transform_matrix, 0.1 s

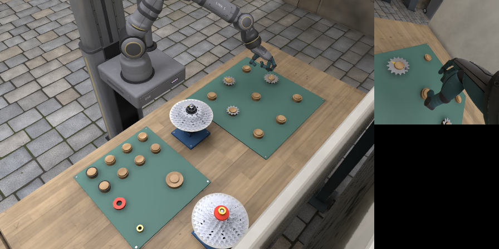R 461 342 122, -1 3 -100, 98 22 0, 32, tips 13 9 91, 13 70 92, 5 37 62. Base. Camera 915 -550 892, -45 46 -77, 70 71 1
matrix: -0.220 0.975 -0.005 0.461 0.975 0.220 0.027 0.342 0.027 0.001 -1.000 0.122; gripper: 0.032; thumb: 0.013 0.009 0.091; index: 0.013 0.070 0.092; middle: 0.005 0.037 0.062
base: 0.000 0.000 0.000

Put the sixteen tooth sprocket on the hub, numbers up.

matrix: -0.160 0.987 0.009 0.467 0.987 0.160 0.013 0.407 0.012 0.011 -1.000 0.093; thumb: 0.012 0.008 0.092; middle: 0.005 0.037 0.063
